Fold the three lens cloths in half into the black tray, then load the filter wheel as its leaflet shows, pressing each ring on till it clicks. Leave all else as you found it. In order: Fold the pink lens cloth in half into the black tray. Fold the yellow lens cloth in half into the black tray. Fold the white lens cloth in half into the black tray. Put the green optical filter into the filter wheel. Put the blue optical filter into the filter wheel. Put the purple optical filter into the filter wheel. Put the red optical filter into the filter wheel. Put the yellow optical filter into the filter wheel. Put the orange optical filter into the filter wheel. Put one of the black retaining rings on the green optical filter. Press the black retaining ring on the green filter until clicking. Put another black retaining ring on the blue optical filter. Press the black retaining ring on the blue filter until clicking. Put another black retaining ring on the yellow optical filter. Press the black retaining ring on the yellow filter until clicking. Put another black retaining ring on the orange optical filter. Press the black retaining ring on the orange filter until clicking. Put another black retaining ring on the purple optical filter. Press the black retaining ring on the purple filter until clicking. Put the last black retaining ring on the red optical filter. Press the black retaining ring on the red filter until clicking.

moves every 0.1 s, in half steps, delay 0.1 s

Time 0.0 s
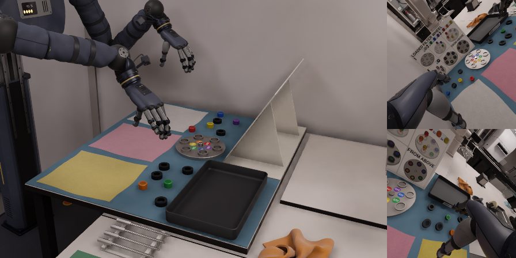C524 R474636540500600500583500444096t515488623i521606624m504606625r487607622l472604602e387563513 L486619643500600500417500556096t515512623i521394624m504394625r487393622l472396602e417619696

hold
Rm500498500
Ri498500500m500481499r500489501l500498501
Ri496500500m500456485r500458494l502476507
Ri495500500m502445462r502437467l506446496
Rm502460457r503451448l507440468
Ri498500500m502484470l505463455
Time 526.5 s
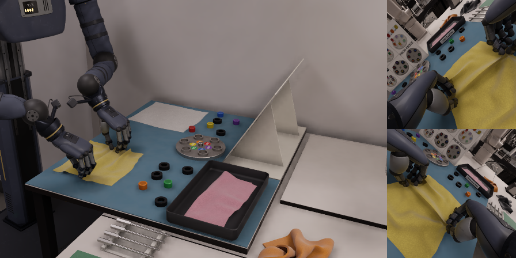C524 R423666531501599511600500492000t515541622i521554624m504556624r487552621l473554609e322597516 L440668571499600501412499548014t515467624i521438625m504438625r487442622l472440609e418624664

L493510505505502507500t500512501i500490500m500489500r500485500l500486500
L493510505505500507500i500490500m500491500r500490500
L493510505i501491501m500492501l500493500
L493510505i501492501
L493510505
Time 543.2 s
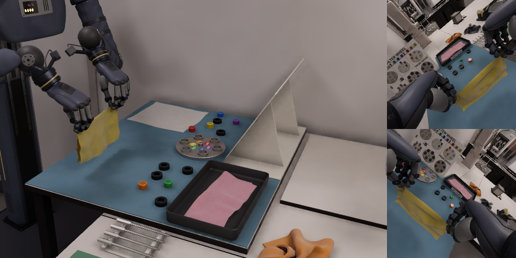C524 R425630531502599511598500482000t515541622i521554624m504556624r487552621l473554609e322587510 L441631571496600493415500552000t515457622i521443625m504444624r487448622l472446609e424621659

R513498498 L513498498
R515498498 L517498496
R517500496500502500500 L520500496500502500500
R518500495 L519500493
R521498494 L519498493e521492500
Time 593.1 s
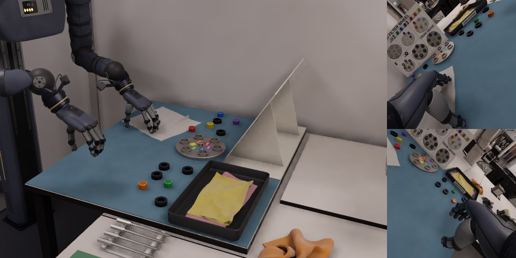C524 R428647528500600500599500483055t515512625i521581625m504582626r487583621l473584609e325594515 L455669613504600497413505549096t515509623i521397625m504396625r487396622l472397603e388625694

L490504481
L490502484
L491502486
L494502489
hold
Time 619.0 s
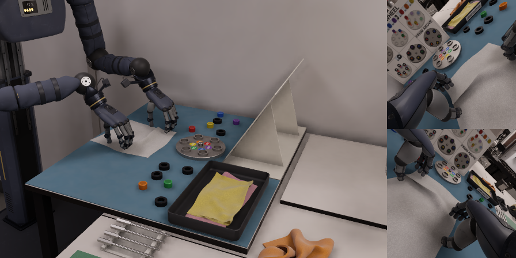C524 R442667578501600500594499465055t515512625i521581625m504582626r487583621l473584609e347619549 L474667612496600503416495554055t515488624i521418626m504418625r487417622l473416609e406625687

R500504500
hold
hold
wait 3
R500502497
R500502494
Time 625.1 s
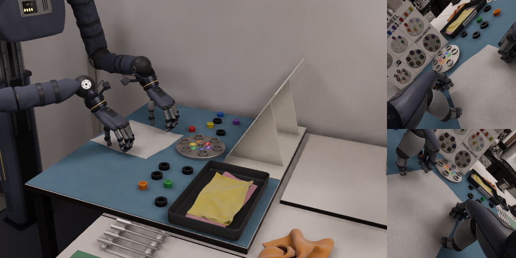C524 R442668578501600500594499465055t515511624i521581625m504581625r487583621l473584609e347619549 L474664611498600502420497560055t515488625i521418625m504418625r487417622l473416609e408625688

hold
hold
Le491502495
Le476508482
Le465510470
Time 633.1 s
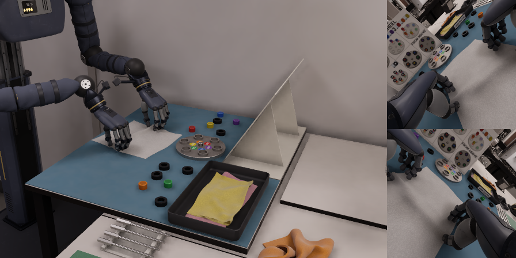C524 R442668578500600500593500464035t514517624i521566625m504569625r488564621l472566609e347619549 L467668617501600499427501568027t515475624i521434625m504430625r487436622l472434609e399624696

Li500501500r500502500
Lm500501500
hold
Rt501504500
hold
R501508498499500502500 L500506500
Ri500506501m500504501r500508500l501509500
Rt501505500 Ll500501500
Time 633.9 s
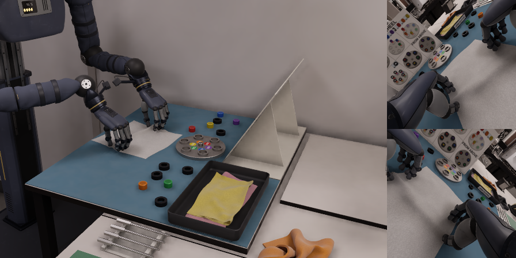C524 R442668578499600500593501464037t514517624i521567625m504569625r488565621l472567609e347619549 L467668617501600499427501568027t515475624i521435625m504431625r488438622l472436609e399624695

R501500498500500500500i500507501m500505501r500509500l500508500 L501502498500500500500m500501500
Rt501506500i500507501m500505501
Rt501503500i500505500
Rt500499500i500502500m500502500 Lt500499500
R500502500m500501500
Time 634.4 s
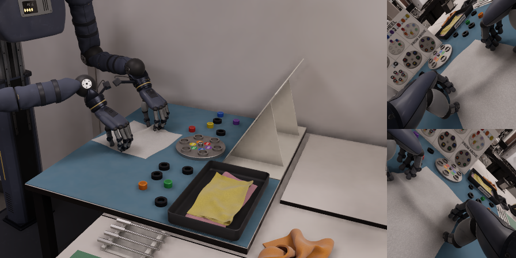C524 R442668578499600500593501464037t515522624i521574626m504573625r487574621l473575609e347619549 L467668617501600499427501568027t515475624i521436625m504432625r488438622l472437609e399624695

Ri500499500
Rt500505500i500494500m500496500r500495500l500496500 Lt500497500i500501500m500501500r500501500
R500504500m500495500 Lt500493499i500503499m500502499
R499508502t500505500i500493500m500495500r500495500l500496500 Lt501489498i500505499m500503499
R496510502t500504500i500493499m500495500r500496500l500496500 L499504502t501489498i500505499m500503500r500501500l500501500
R493512502t500505499i500495499m500499500r500495500l500494500 Li500504499m500503500
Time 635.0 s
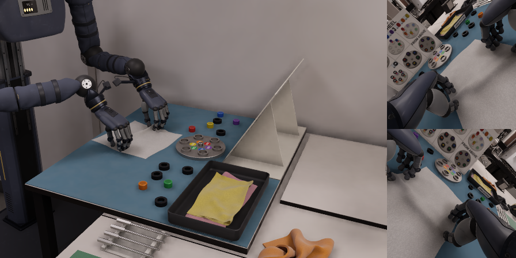C524 R442668578500600500593500464030t515525625i521571626m504568625r487568621l473570610e347619550 L467669617501600499427501568014t516466623i521440624m504434624r488440622l472437609e399624695

R492512503t501510498i500492498m500499499r500495500l500494500 L499502502t500496499i500504499m500503500r500502500l500502500
R493510502t501512497i500493498m500498499r500496500 L497504503502500501500r500502500l500502500
R493508502 Li500501500r500502500l500502500
Lt499502501i500499501
Lt499504501i500498501r500501500
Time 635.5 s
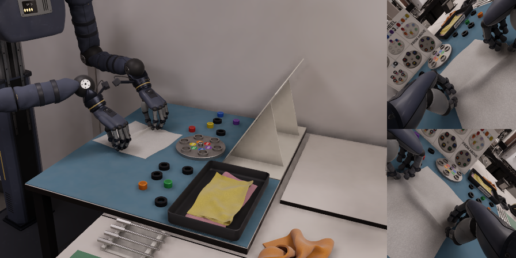C524 R441669578500600500593500464013t516537622i521562624m504568624r488562621l473564610e346620550 L467669617501600500427501568009t516463622i521443624m504436625r488442622l472440609e398624696

R494508500i500499500m500497500l500499500 Lt499504501r500501500l500501500
Rr500499500 Lt500504501r500501500
Rt500501500m500496500 L500504503
Ri500499500l500499500 Lt500502501
Rr500499500 Lt500502501i500498501
Rt500499501i500500501 Lt500503501m500501501
R497510500t500497501i500501501l500499500 L500504500503500503500l501501500
R497510500502500504500t500496501r500499500 L500504500505500504500t500502501i500499501r500501500
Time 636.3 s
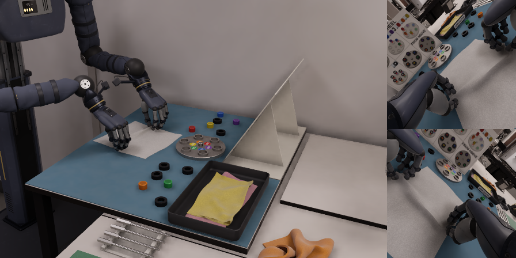C524 R441668578501600500593499464012t516538622i521561624m504567625r488560621l473563609e346620550 L467668617501600500427501568014t515468624i521442625m504436625r488443622l472441609e399624696

R496510499503500505500i500501500l500499500 L500504500505500507500
Rt500497501i500502500m500497500 L500502503r500501500l500501500
R493510502t500497501 L497504503503500503500t500499500i500501500m500502500r500502500
R490508502i500502501 L496504505t500501500i500494500m500499500r500494500l500491500
R489508504t500498501 L495504506i500493500l499491500
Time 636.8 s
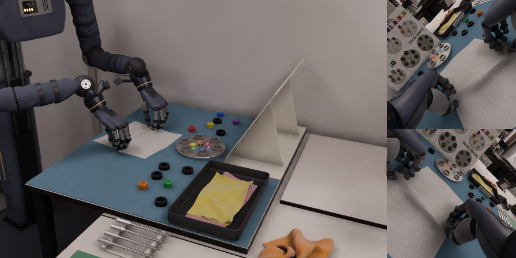C524 R441668578499600501594501465017t516533623i521562625m504567625r488560621l473562609e346620550 L467668617498600502427497568015t515469624i521441626m504436626r488445622l473442609e400624695

R501500498500500500500m500497500 L500500500500500500500i501492500r500494500l500493500
L503500497t500501500r500495500
Ri500499500r500499500l500499500 Li500499500m500502500
Rm500499500 Li500501500m500501500
Rt500501500r500499500 Li500502500
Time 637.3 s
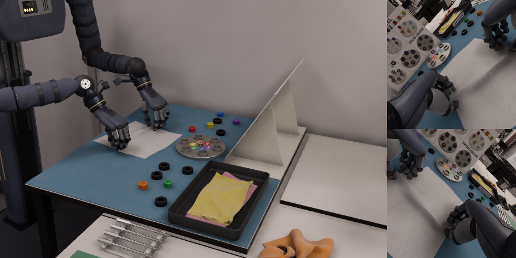C524 R441668578499600501594501465018t515531624i521563625m504564625r488559621l473561609e346620550 L467668617498600502427497568020t515470624i521434625m504436625r488435622l472434609e400624695

R500502500l500499500
R502504501500500503500r500499500 L500502500
R502506501m500499500
R500508500500500503500 L500502500500500503500
L500504500
hold
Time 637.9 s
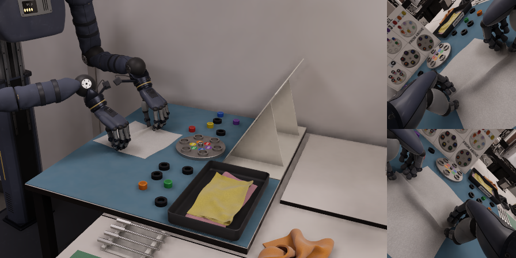C524 R442668578498600501593502464017t515531624i521562625m504563625r488558621l473560609e347619550 L467668617497600502427496568020t515470624i521436625m504436625r488435622l472434609e400624695

hold
R496510502 L499504502m500499500
R495508503 L497504503
R492508503 L496504505i499500501
R490508505i500499500 L495504506
R489510504 L495504506
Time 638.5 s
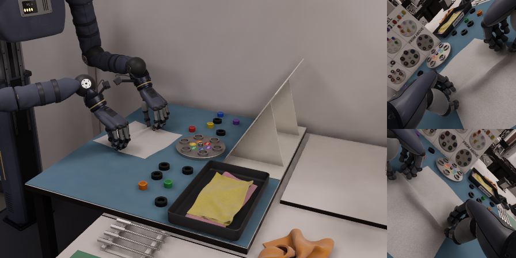C524 R441668579499600501593501464017t515532624i521564626m504563625r488558621l473560609e346620550 L466668618497600502427497568021t515470624i521434626m504435625r488435622l472434609e400624695

R489510504 L495506506i500502499
R489510504 L496506507
R490510505 Li500504499
R492508503 L496504505i500505499
Li500506499
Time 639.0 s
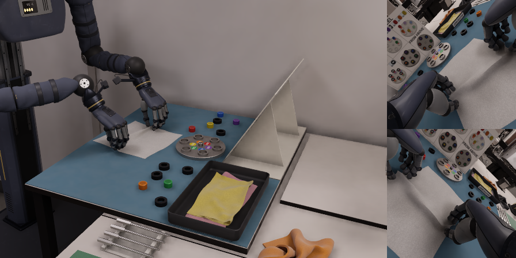C524 R440668579499600500593501464018t515532624i521567626m504563625r488558621l473560609e345620550 L466668618497600502427497568021t515471624i521433626m504435625r488435622l472434609e399624696

hold
Li500505499
hold
Li500503499
Li500502499m500501500
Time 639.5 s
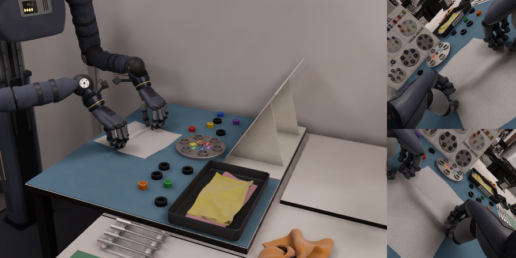C524 R440668579499600500593501464018t515532624i521567626m504563625r488558621l473560609e345620550 L465668619497600502427496568019t515471624i521439625m504435625r488435622l472434609e399624696

Li500499500
Li500497501
hold
L499502502500498497500
L499504502497498495500i500498500m500502500
R495508503500500500500 L500504500497500495500
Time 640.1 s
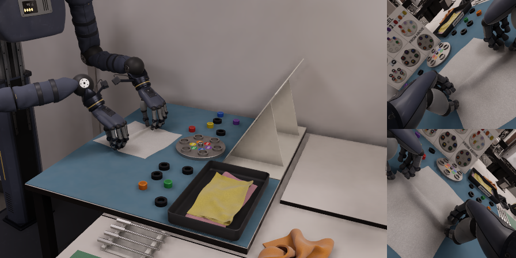C524 R440668579499600500593501464018t515532624i521567626m504563625r488558621l473560609e345620550 L465668619499600501426499568019t515471625i521437625m504436625r488435622l472434609e398624696

R495508503500500497500 L502504501497500495500
R496508502498500496500 L502504501497500495500
L503504500495500496500
R497508500498500499500 L503506500497500497500m500499500
Rl500499500
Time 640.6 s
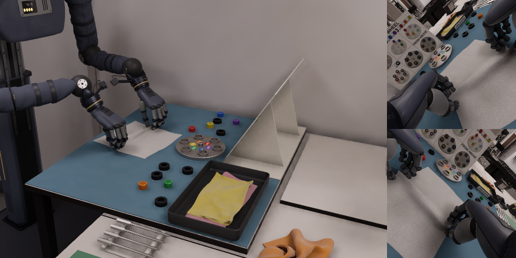C524 R440668579502600499593498464015t515533624i521562625m504563625r488558621l473560609e344620550 L466668618503600498426503568021t515472625i521436625m504437625r488435622l472434609e396624698

Rr500499500 Lt499498499
hold
Lt499497499
Lt499497500
Rt500501500i500499500m500499500 Lt500495500i500504500m500504500r500504500l500504500
R501508498498500499500t500505499i500497499m500498500 L501506498498500499500r500505500
R501510498497500495500t501509497i500495498m500497499 L503506500497502497500t500494500i500504500m500504500
L503506500498502496500t500494499i500501500m500501500r500505500l500505500
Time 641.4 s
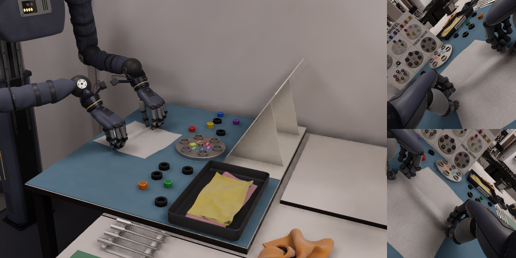C524 R439668579504600498593496464011t514534624i521559624m504561625r488557621l473559609e343620550 L465668618503600497427505568017t515471625i521439625m504440625r488440622l472437609e396624698

R503508497i500497499 L503506500498500496500t501489497i500503499m500502499r500505500l500505500
R507506495500500497500t501506499 L505506497497500497500t501486496i500505498m500503499l500505500
R505506497498500496500 L505504497
R503506497 L503502500498500499500r500501500
Rm500499500r500499500l499499500
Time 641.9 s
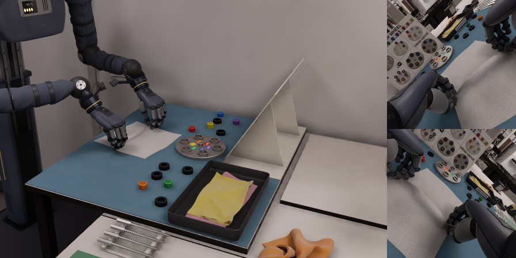C524 R440669579506600497593493464004t515539623i521556623m504560624r488557621l473559609e342621550 L466668618505600496427507568000t516459622i521444624m504443624r488444622l472443609e395623699

Ri500499500 L501504498498500499500i500502500r500501500
hold
Rm500499500l500499500 L501504498
Rt501505498i500499500 Lt500499500i500501500r500501500l500501500
Rr500499500 Lt500501501i500500501
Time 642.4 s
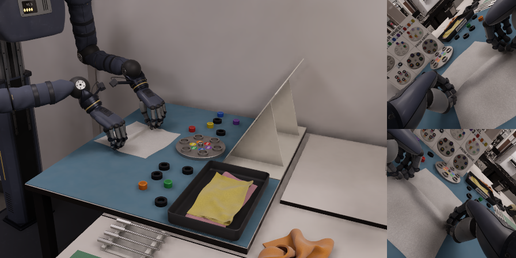C524 R440669579506600497593493464003t515540622i521556624m504559624r488556621l472558609e342621550 L466669618506600495427508568000t516459622i521444624m504443624r488446622l472444609e395623699

Rt501505499 Lt500502501i500499500
Lt500503501i500499500r500501500
Ll500501500
Rt500503499l500499500 Lt500504502m500500501
Rt500501499r500499500
Rt500501500i500500501
Rt501505499i500498500m500499500 Lt500499500i500502500m500501500r500501500
Lt501495498i500505499m500503499
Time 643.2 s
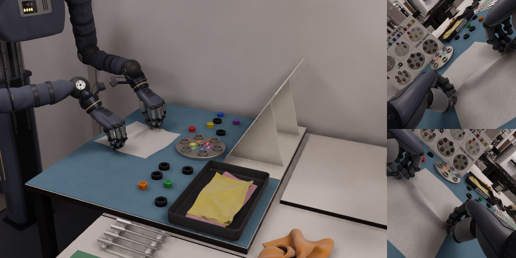C524 R440669579507600497593493464002t515540623i521556625m504558624r488554621l472557609e342621551 L466668618506600494427508568001t515459623i521443625m504443625r488447622l472445609e395623699

R501506498t501506498i500497499m500498500l500499500 Lt501494498l500501500
Rt501506498 Lr500501500
R503506497r500499500
Rt501506498 Lt501494498i499504499m500501500
hold
Ll500501500
Li500505498r500501500
R501508498i500496499 Lm500501499
hold
Rm500499500
Rl500499500
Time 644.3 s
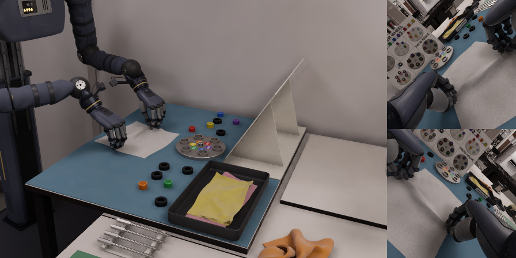C524 R440669579507600497593493464000t515541622i521555625m504557624r488553621l473555609e342621551 L466668618506600495427508568000t516458623i521445625m504447624r488449622l472447609e395623699

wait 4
R501506498 L501502498
hold
Rt501507498
R500504497
L502500501
Rm500499500r500499500
R501504498
R501502498 L501498498
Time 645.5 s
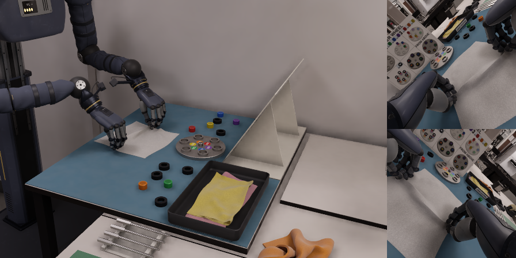C524 R440668579507600497593493464000t515541623i521555625m504556624r488552621l473555609e342621551 L466668618506600495427508568000t516458623i521445625m504447624r488449622l472447609e395623699

hold
R500500497 L500498500
Rm500499500l500499500 L500498500
R500498500i499495498 L500496500
hold
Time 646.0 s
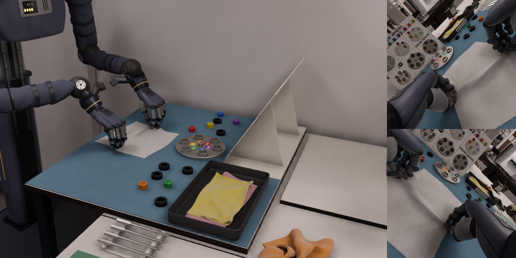C524 R440668579506600497593493464000t515542623i521556625m504556625r488552621l473554609e342621550 L466668618506600495427508568000t516458623i521445625m504447624r488449622l472447609e395623699

R500496500 L500496500
R500496500t501507498 L500496500
R500494500 L500496500
R500494500 L500496500
Rm500499499r500499500 L500494500
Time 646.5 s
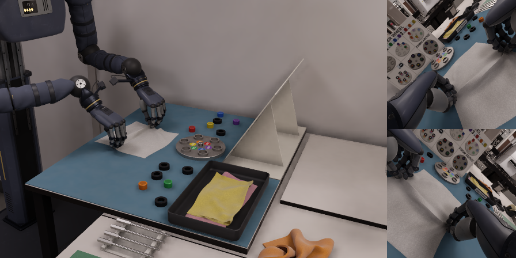C524 R440667579507600497593493464000t515542623i521556625m504556625r488552621l473554609e342621550 L466667618506600495427508568000t516458623i521445625m504447624r488449622l472447609e395623699

R500498500
hold
hold
R500498500 L500498500
R500496500 L500496500501500498500
R501494498 L500494500
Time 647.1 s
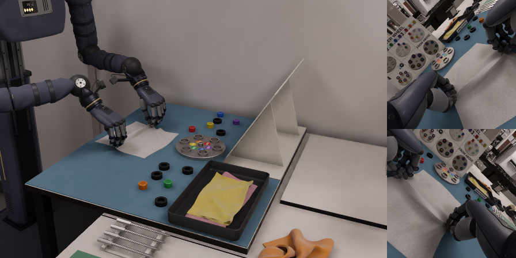C524 R440666579507600497593493464000t515542623i521556625m504556624r488551621l473554609e343620550 L466666618506600495427508568000t516458623i521445625m504447624r488449622l472447609e395623699

R501494498 L500494497
R501492498501502498500 L501492498
R501490498 L501490498
R501488498 L500488500
R501486498502500501500 L500486500503500500500
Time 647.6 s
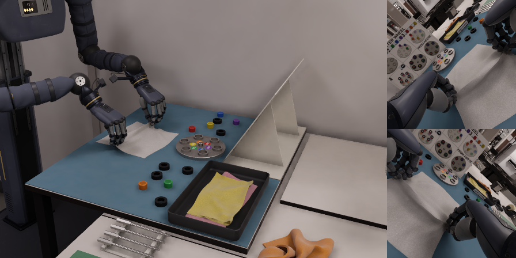C524 R441664579507600498593493464000t515542623i521556625m504556624r488551621l473554609e343620550 L466664618506600495427508568000t516458623i521445625m504447624r488449622l472447609e395623699

R500484497 L501486498
R500482497 L500484497
R501484498501498498500 L500484497
R501484498503498500500 L501482498499498502500
R501484498503500500500 L500484500
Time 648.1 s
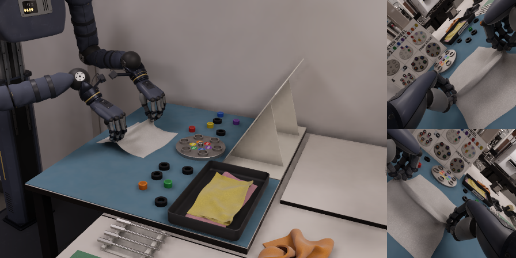C524 R441660578507600499593493464000t515542623i521556625m504556624r488551621l473554609e343620549 L466660617507600496427507568000t516458622i521445625m504447624r488449622l472447609e396624698

R501484498 L500486500
R500486500 L500486500
R500488500503500500500 L500488500
R500492500 L500490500
R498494499 L500492497t501494498
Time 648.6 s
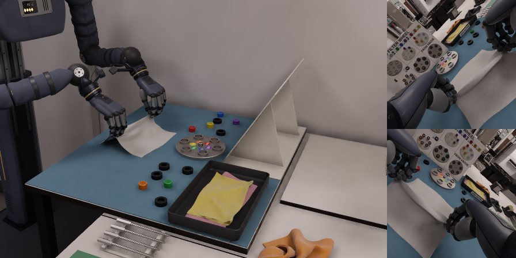C524 R441656578507600501593494464000t515542623i521556625m504556624r488551621l473554609e344619548 L466656618506600496426507567000t515458622i521445625m504447624r488449622l472447609e397624698

R498494499 L500494497
R500494500 L500494500500498500500
L500496500
hold
hold
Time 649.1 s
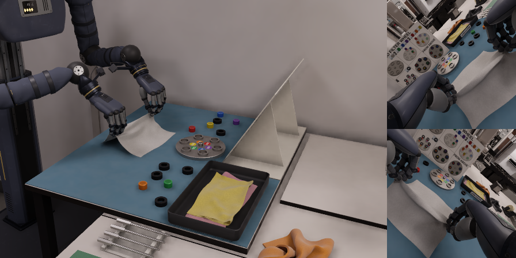C524 R441655578507600501593494464000t515542623i521556625m504556624r488551621l473554609e344619548 L466655617506600496426507566000t515458622i521445625m504447624r488449622l472447609e397624697

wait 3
R500498500 L500498500
R500496500 L500496500
R501494498 L500494500
R501494498 L500494500
R500492500 L500494500
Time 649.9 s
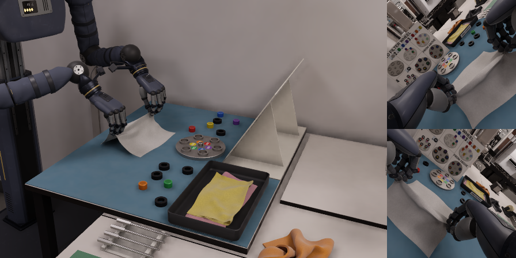C524 R441654578507600501593494464000t515542623i521556625m504556624r488551621l473554609e344619548 L466654617506600496426507567000t515458622i521445625m504447624r488449622l472447609e397624697

R498492499500498500500 L500492500
R500492497 L500490500502498501500
R500492497502500501500 L498490499
R501490498e505494491 L500490497
R501488498 L500488497
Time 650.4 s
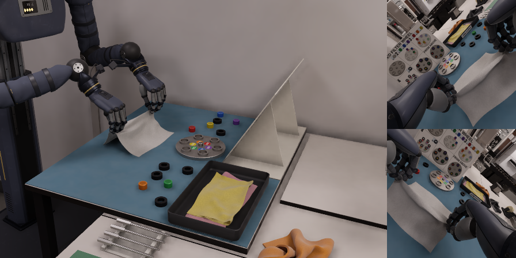C524 R441652577507600502593495464000t515542623i521556625m504556624r488551621l473554609e345618546 L466652617505600497425506566000t515458622i521445625m504447624r488450622l472447609e398624696

R500486497501498498500 L500486497
R500486497 L500486497500498500500
R501484496502500501500 L500486497502498501500
R503484497502500501500 L500484497502498501500
R503484497 L500484497
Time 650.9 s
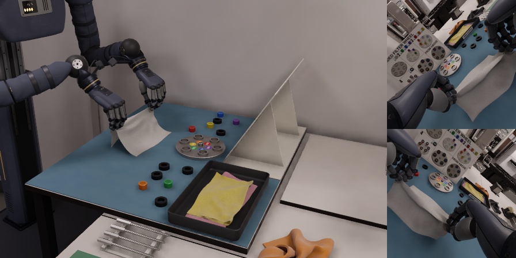C524 R441648577507600503593495465000t515542623i521556625m504556624r488551621l473554609e346617545 L466648616505600497424506565000t515458622i521445625m504447624r488449622l472447609e399624694

R502482494502498501500 L501484496500498500500
R501482493 L501482496
R502482494 L500482494499498502500
R501484496 L500482494
R501482496502498501500 L501482496500498503500
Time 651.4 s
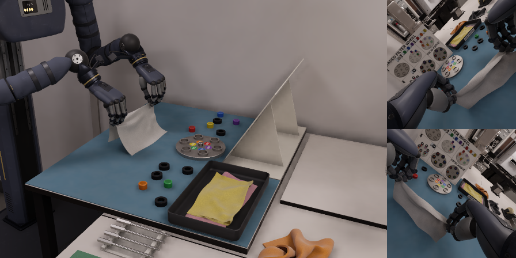C524 R442644575506600504594496466000t515542623i521556625m504556624r488551621l473554609e347616544 L466644615504600497423505564000t515458622i521445625m504447624r488450622l472447609e401625692

R502484494 L501484496
R504484493 L500486494
R501486493 L500486494
R501486493502498501500 L501486496
R502488494 L501488496499498502500
